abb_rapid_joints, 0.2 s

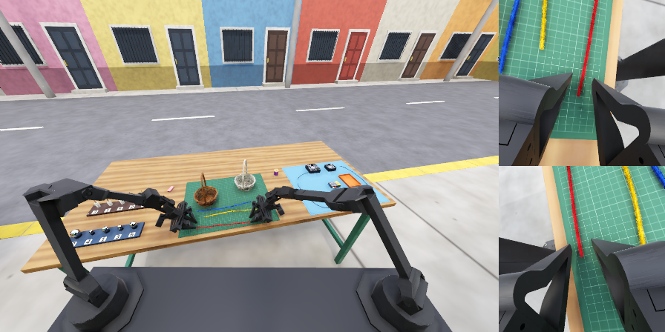R joints 42 43 79 46 47 92, 409 -11 821, -12 60 -79, 98 19 -1, 26. L joints 17 13 129 55 37 69, 368 268 830, 6 -53 -84, -99 -11 0, 26. Camera -119 0 1523, 82 0 -58, 0 -100 0
T_ROB_R: MoveAbsJ [42.0,42.8,78.8,46.0,47.2,92.2], vmax, fine, tool0;
T_ROB_R: g_MoveTo 26.0;
T_ROB_L: MoveAbsJ [17.3,13.2,128.9,54.8,37.1,68.7], vmax, fine, tool0;
T_ROB_L: g_MoveTo 26.0;

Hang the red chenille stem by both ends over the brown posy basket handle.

T_ROB_R: MoveAbsJ [41.9,43.6,79.3,47.3,46.2,90.4], vmax, fine, tool0;
T_ROB_L: MoveAbsJ [17.2,15.0,129.6,57.2,35.5,65.3], vmax, fine, tool0;
